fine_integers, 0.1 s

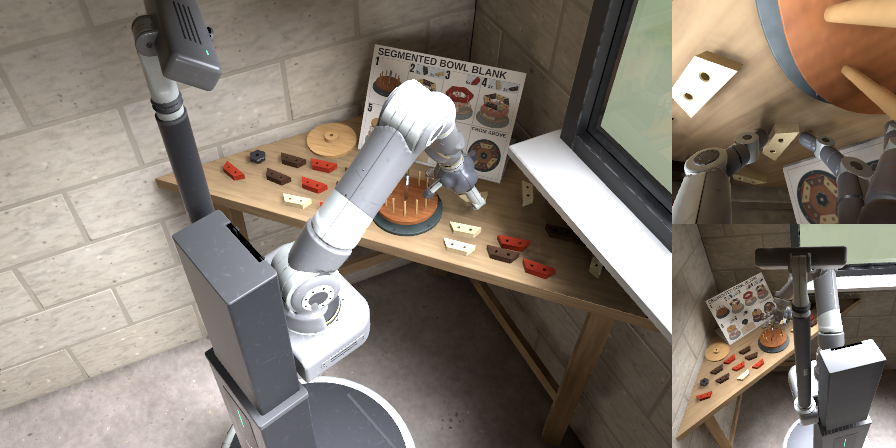R 635 103 26, 38 -1 -93, 11 99 3, 40, tips 0 -33 176, 30 124 157, 0 31 178, -30 124 157. Base. Camera -348 -732 1355, 37 55 -75, 79 -61 -6
63485,10262,2589,1622,27492,152,4025,0,-3271,17605,3034,12442,15690,0,3084,17806,-3034,12441,15691,0,0,0

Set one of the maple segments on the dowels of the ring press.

63485,10248,2345,1650,27510,192,3918,0,-3038,17611,3034,12447,15684,0,2890,17803,-3034,12446,15685,-1,-1,1
